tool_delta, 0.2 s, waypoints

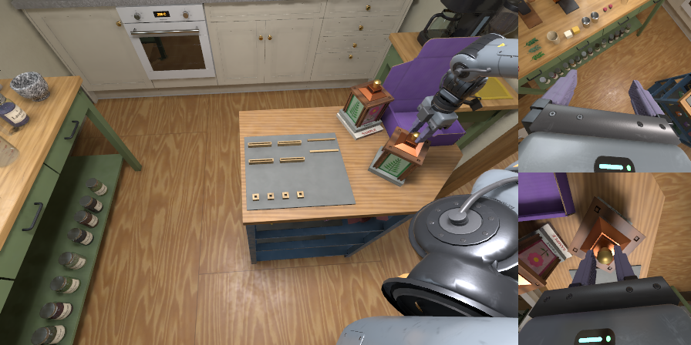R 524 601 509, 0 100 0, 16 0 -99, 34. L -453 316 -232, -50 77 41, 65 2 76, 94. Base. Head -54 59. Camera 804, 0 86 52, 100 0 0

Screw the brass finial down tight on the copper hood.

R500500500500500447500 L500500500 B500500500
